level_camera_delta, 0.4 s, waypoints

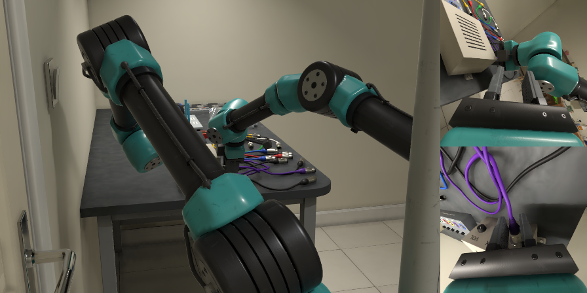R 25 478 1492, -7 91 41, 17 42 -89, 23. L -74 364 1351, 60 10 79, 65 -64 -41, 36. Camera 535, 0 27 96, 100 2 0

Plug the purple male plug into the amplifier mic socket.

R501497499500500500527 L500500500500500500500
